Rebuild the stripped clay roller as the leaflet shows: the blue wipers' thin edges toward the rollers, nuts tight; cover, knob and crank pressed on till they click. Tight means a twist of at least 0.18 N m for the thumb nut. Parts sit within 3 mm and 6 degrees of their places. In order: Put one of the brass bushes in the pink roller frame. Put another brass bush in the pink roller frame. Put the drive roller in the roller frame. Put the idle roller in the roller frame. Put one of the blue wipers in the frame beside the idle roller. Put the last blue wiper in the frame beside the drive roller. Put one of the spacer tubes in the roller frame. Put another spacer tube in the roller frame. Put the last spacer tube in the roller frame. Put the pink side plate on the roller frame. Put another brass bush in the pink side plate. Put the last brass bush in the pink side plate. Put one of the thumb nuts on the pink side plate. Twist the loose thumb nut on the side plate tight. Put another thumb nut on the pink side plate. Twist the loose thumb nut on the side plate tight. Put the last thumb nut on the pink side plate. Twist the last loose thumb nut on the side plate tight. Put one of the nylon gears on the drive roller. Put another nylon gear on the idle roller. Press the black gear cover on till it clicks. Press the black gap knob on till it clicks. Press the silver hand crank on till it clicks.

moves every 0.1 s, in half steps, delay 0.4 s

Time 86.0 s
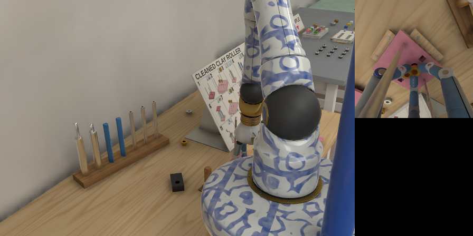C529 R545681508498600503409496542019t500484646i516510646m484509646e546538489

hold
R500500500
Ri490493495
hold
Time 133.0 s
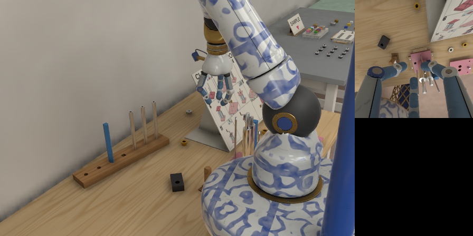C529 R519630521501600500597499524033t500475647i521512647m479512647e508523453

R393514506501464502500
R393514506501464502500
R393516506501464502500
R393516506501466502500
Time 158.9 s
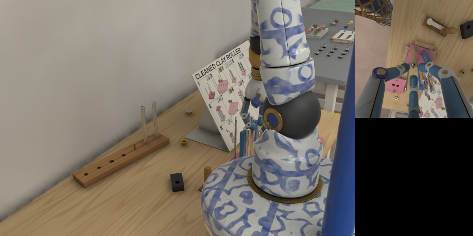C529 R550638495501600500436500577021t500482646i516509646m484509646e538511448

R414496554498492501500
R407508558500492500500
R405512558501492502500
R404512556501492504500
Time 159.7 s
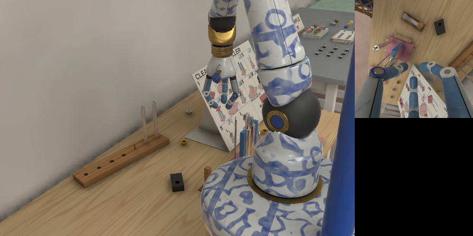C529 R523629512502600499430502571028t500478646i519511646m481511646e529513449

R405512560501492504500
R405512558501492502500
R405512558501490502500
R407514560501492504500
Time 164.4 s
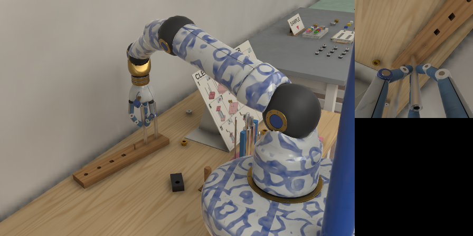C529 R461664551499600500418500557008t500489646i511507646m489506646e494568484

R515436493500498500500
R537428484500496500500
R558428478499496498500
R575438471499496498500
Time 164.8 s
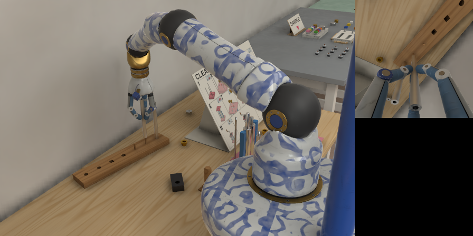C529 R461657551499600500418499557008t500489646i511507646m489506646e495563483

R586452467499494498500
R594460465498494499500
R596464464498494499500
R594466465499494498500e542444466
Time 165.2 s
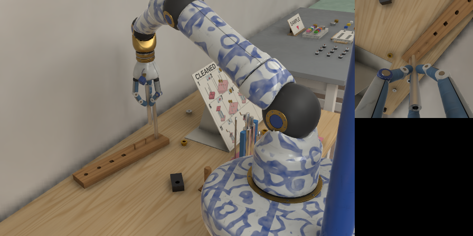C529 R469642548499600500417499556008t500489646i511507646m489506646e499549478

R596466464499494498500e541450464
R596468464499494498500
R596468466
R596466466498496499500
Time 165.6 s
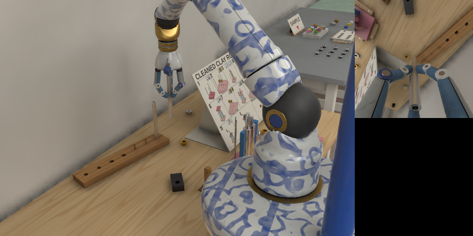C529 R491631539499600500414499551008t500489646i511507646m489506646e512529468

R594466467498494499500
R596466466499494498500
R596466464499494498500
R596466464499494498500
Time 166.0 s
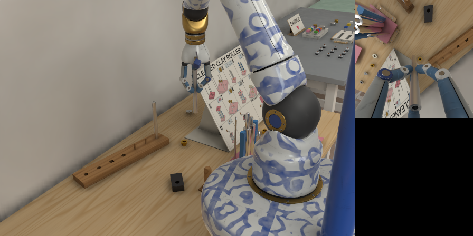C529 R509625533499600501413499549008t500489646i511507646m489506646e520521462

R596468466499494498500i486490491
R596472466498494499500
R596478466497494497500
R589502469
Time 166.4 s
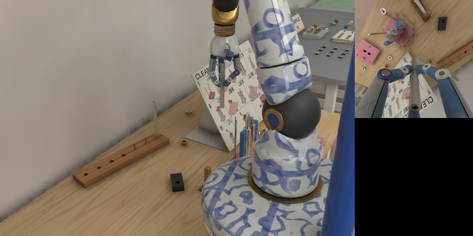C529 R530618525499600501411499545008t500489646i511507646m489506646e532514454

R575528473499496498500
R548540485
R521540494
R508526498
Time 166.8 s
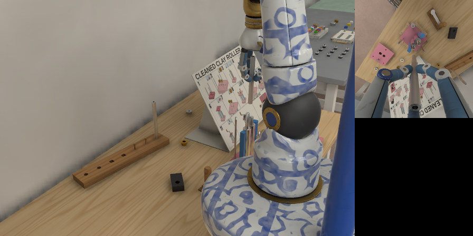C529 R550611517499600500409499540008t500489646i511506646m489506646e542510446

hold
hold
hold
R501506491
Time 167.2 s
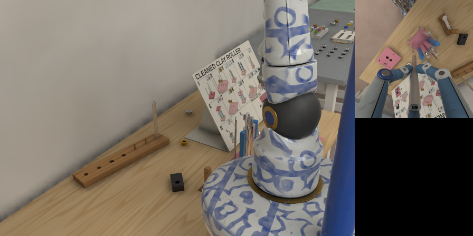C529 R561619513499600500408500539008t500489646i511506646m489506646e543510449

R503512482
R502508487
hold
hold
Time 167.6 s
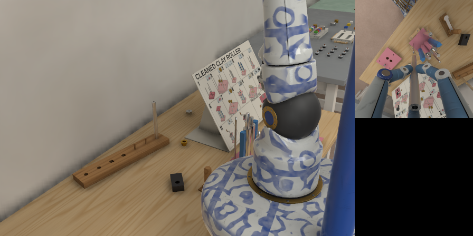C529 R562620513500600500408500539008t500489646i511506646m489506646e543510449

hold
R500500500
R501502502
R501504502
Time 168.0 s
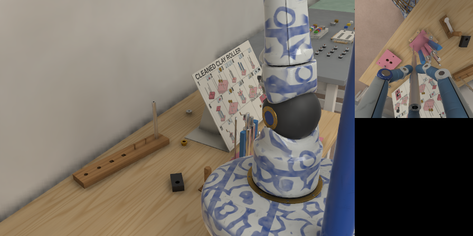C529 R562622511500600500408500539008t500489646i511506646m489506646e543510448

R500506500
R499506498
R500506500
R500508500
R500508500
hold
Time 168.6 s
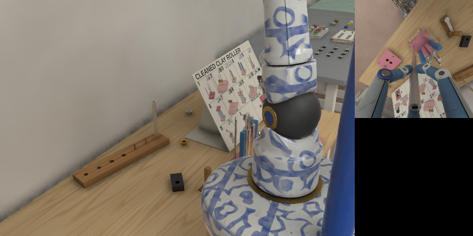C529 R562623511500600500408500539008t500489646i511506646m489506646e543510449

hold
hold
R500510500
R500528500
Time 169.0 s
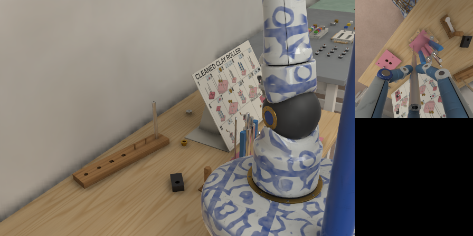C529 R562624511500600500408500539008t500489646i511506646m489506646e543511450

R500540500
R500544500
R500544500
R500548500
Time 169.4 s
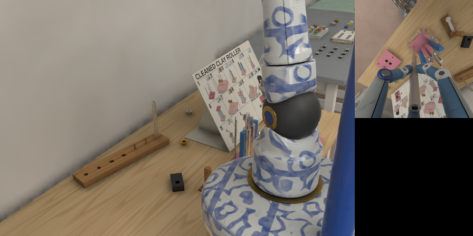C529 R562626511500600500408500539008t500489646i511506646m489506646e543511451

R500558500
R500570500
R500574500
R500574500
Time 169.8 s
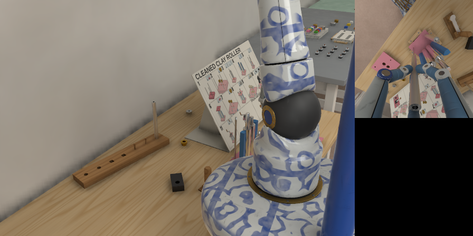C529 R562636511500600499408500539008t500489646i511506646m489506646e541514458

R500566500
R500554500500500500500
R500538500
R498526501
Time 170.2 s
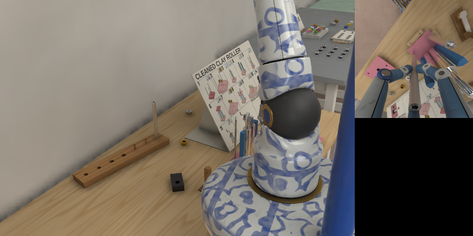C529 R562652511500600499408500539008t500489646i511506646m489506646e541520469

R499516498
R500506500
hold
hold
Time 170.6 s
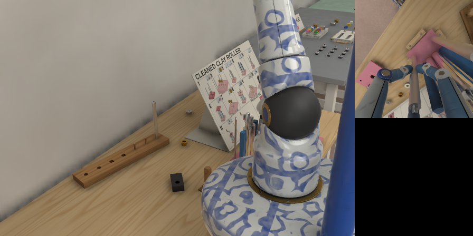C529 R562663511500600499408501538008t500489646i511506646m489506646e543527478

Rt500509495i488494493m511494493
Rt500503499i496498498m504498498
Rt500499500i501500500m499500500
Rt500499500i501500500m499501500
Rt500498500i501501500m499501500
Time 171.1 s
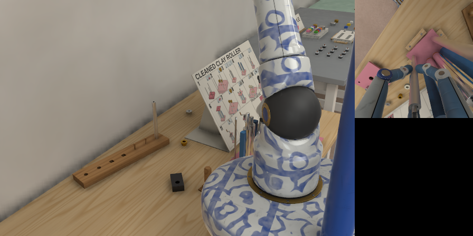C529 R562664511500600499408501538008t500489646i511506646m489506646e544528480

Rt500498500i502501500m498501500
Rt500497500i503502500m497502500
Rt500497500
Rt500497500
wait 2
Rt500499500
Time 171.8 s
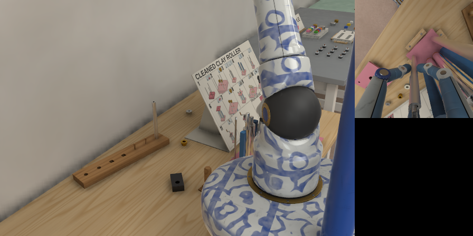C529 R562664511500600499408500538015t500485647i514508646m486508646e544528480

hold
Rm499501501
hold
R500496500
R500478500
R499458498499500498500
R499448498
R500446500
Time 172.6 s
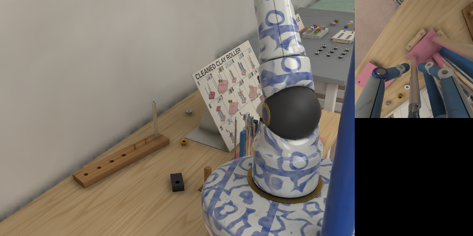C529 R562664511500600499408500538021t500481647i516509646m484509647e544528480

R500444500
R500444500
R500444500
R500444500t500497500i503502500m498501500
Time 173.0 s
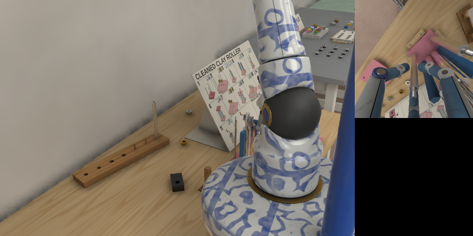C529 R562656511501600499408501538021t500481647i516509646m484510647e542524474

R490436503500502500500m497501500
R477428507500506500500
R450436515498514501500
R423452521498520501500
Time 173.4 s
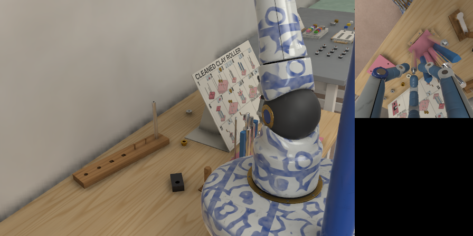C529 R562644511501600499408501539021t500481647i516509646m484510647e541517464

R406472527498524501500
R398488529498526501500
R396498530500526500500e449514511
R398500529500526500500
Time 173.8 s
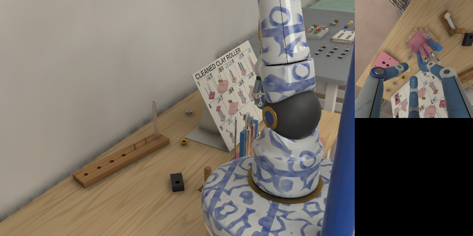C529 R557629512500600499410501544027t500478647i519511646m481511647e540512454

R397500527501526502500
R398500529501526502500
R398502529501526502500
R399504533501526502500
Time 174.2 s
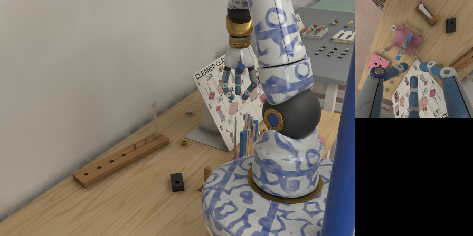C529 R535625519501600499420502560028t500478647i519511646m481511647e531514454

R403510538501528502500
R405516546500528500500
R412524554501528502500
R420532560501528502500
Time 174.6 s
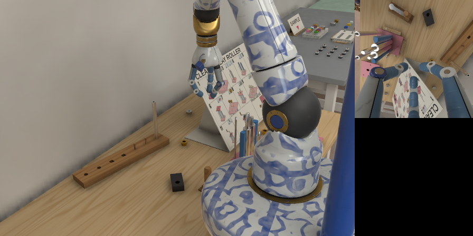C529 R510625526501600499435502576028t500478647i519511646m481511647e517521458

R429538568502528501500
R436544572502528501500
R443546574503526503500
R451544572503524503500
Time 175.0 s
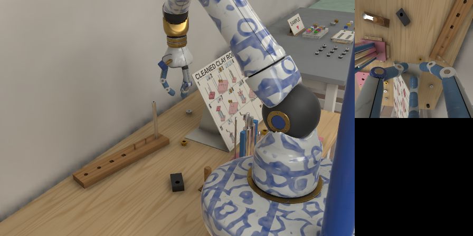C529 R492629535501600498451502587028t500478647i519511646m481511647e508530465

R463536557501520502500
R475526541501514502500
R489512524
R499504509
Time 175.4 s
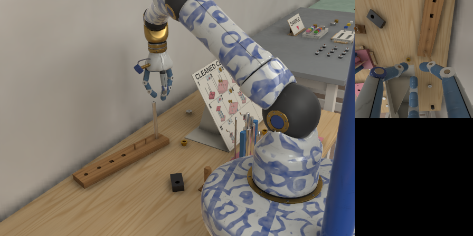C529 R477638550501600499470502595028t500478647i519511646m481511647e499548477

hold
hold
hold
hold
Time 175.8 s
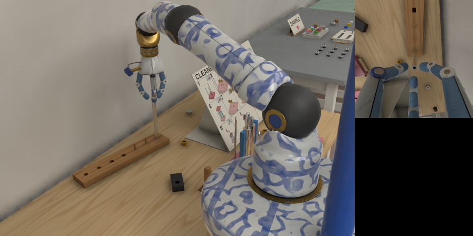C529 R470643558501600498480502598028t500478647i519511646m481511647e499563485

R502520501
R501542502
R500554500
R500554500
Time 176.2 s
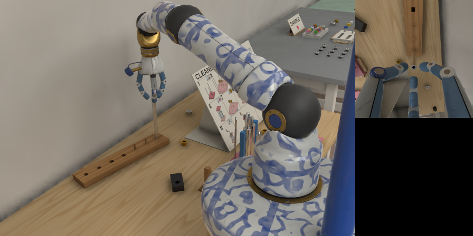C529 R470644559500600499480501598028t500478647i519511646m481511647e499562485

R500542500
R500530500
R500516500
hold
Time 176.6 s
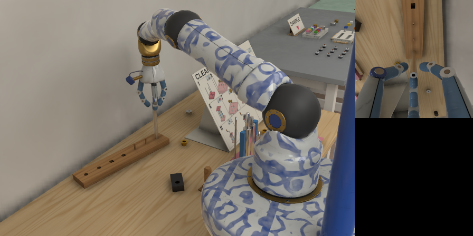C529 R470653559500600499480501598028t500478647i519511646m481511647e498566486

hold
Rt500503500i498499500m503499500
Rt500505500i496498500m505497500
Rt500505500
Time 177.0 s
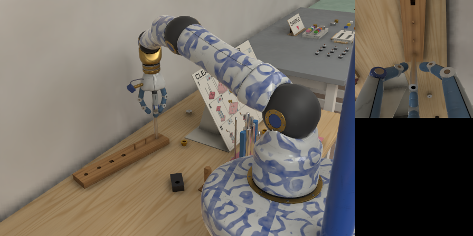C529 R470658559500600499480501598028t500478647i519511646m481511647e498569487

R502500499500502500500t500505500i496498500m505497500
Rt500505500i496498500m505497500
R500500500t500505500i496498500m505497500
Rt500505500i496497500m506497499
Rt500501500i499499500m502499499
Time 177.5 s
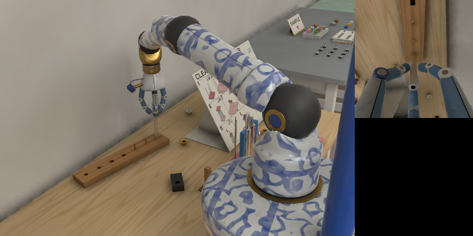C529 R470658559500600499480501598019t500483647i516509647m485508647e498569487

Rt500505497i493496496m508496495
Rt500510494i486492491m513493491
Rt500513492i483490489m517491489
Rm516491490
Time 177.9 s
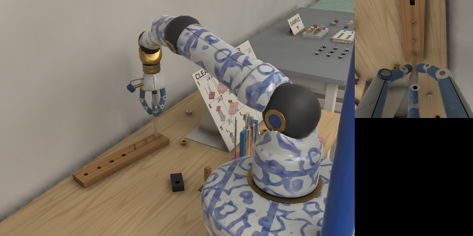C529 R471658559500600499481501598011t500488647i513508647m489506648e498569487

Rt500512494i484491490m515492491
hold
hold
R500482500
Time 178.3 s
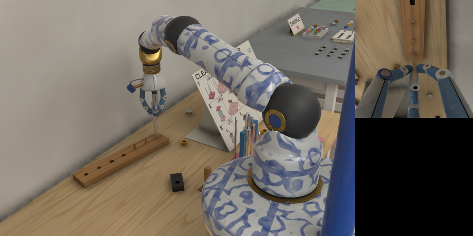C529 R471658559500600499481501598008t500489646i512507646m490505646e498569487

R500466500e495486489
R500460500t500508496i489492493m510495495e497484490
R500456500
R507444496
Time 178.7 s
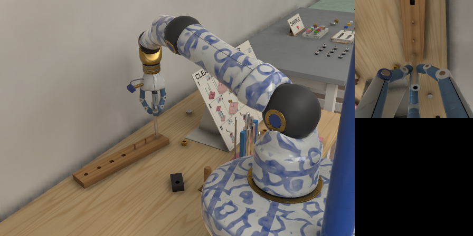C529 R471658559500600499481501598008t500489646i512507646m490505646e498569487

R517432488
R537426476500504500500
R557428466500508500500t500509495i487492492m512494493
R572438455499510498500t500510494i486491491m514493492
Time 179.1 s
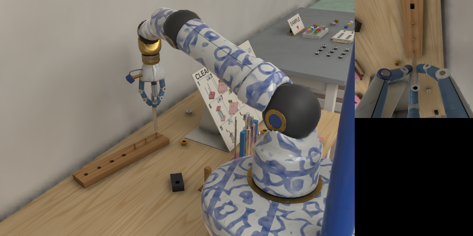C529 R471648559500600499481501598009t500488646i512507646m490505646e498565486

R581450450499510498500t500512494i484490490m515492491
R587458448499512498500
R587460448498512499500
R589462448498512499500e534442454
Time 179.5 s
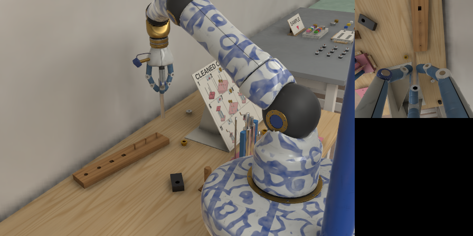C529 R480633553499600500485500599009t500488646i512507646m490505646e500549479

R588462446497512497500
R588462446497512497500
R589462448499510498500
R589462450499510498500
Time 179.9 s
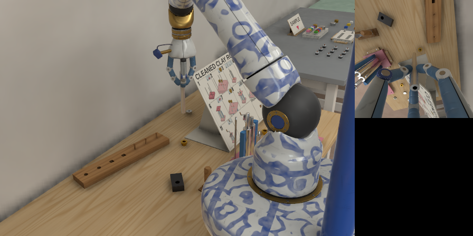C529 R499623542499600500494500600008t500489646i512507646m491505646e508532468

R589462448498512499500
R587472450498512499500
R580486455497510497500
R557508468499508496500
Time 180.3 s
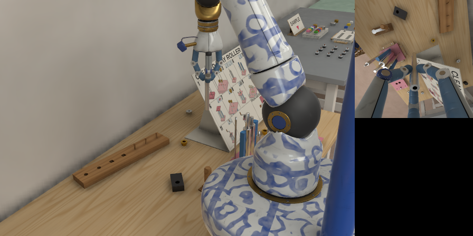C529 R518615530499600501502499600008t500488646i512507646m491505646e518520457

R530524482
R513520494
hold
hold
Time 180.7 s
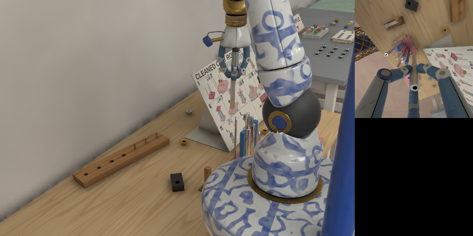C529 R537611519499600500511500599008t500488646i512507646m491505646e531512447

hold
R493506496
R487510491501502502500
R490508495
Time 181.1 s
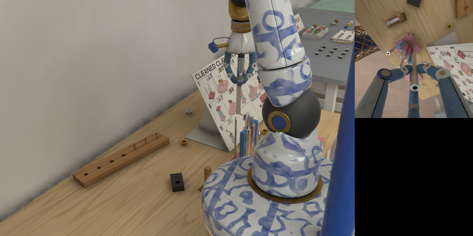C529 R539614518500600500511500599008t500488646i512507646m491505646e531512447

hold
hold
hold
hold
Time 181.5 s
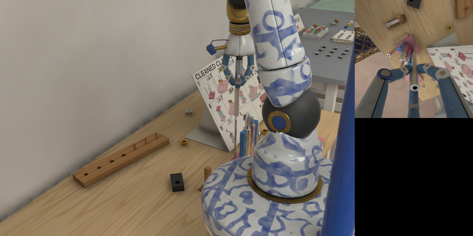C529 R537615517500600500512500599008t500488646i512507646m491505646e530512447

hold
R500502500
R500506500t501512493m514493492
R500508500
R500510500
R500510500
R500506500
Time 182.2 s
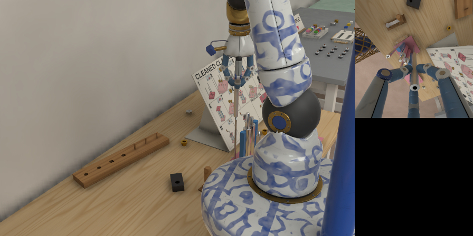C529 R537616517500600500512500599008t500488646i512507646m491505646e530512447

R500502500
hold
hold
R500508500t500512494i484491491m516491490
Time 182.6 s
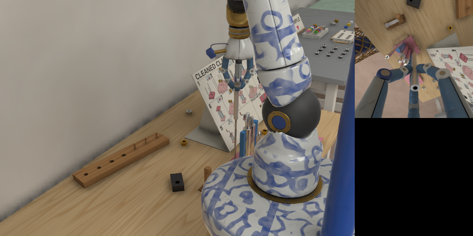C529 R537618517500600500512500599008t500489646i512507646m491505646e529512448

R500526500
R500540500
R501546502
R500546500
R499548498
